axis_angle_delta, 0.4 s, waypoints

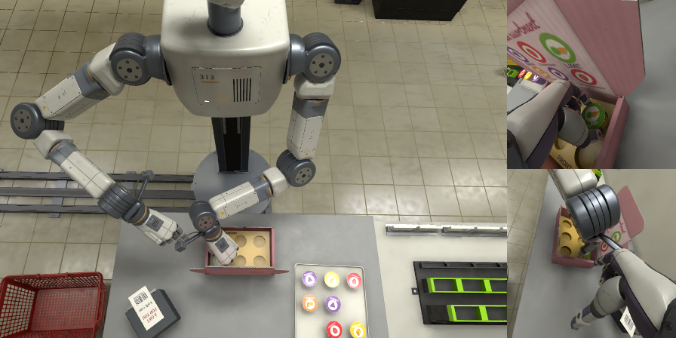R 410 -193 963, 0 0 -100, 50 87 0, 72, tips 15 -12 123, 15 106 124, 6 44 75, -10 40 66, -21 39 60. L 488 -45 840, 8 -9 -99, -73 -68 0, 24, tips 15 -20 124, 15 -73 125, 6 -45 63, -10 -43 55, -22 -42 51. Base. Camera 635 17 1987, -38 5 -92, 4 100 4

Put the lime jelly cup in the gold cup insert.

right position: 0.0 0.0 0.1; rotation: 0.66 0.41 -0.63 0.1; gripper: 7.2; thumb: 0.0 0.0 0.0; index: 0.0 0.0 0.0; middle: 0.0 -0.1 0.0; ring: 0.0 0.0 0.0; little: 0.0 0.0 0.0
left position: 0.0 0.0 -0.2; rotation: -0.44 0.89 -0.08 0.1; gripper: 0.8; thumb: 0.0 -0.8 -0.1; index: 0.1 0.8 -0.1; middle: 0.0 0.0 0.1; ring: 0.0 0.0 0.0; little: 0.0 0.0 0.0
base: 0.0 0.0 0.0
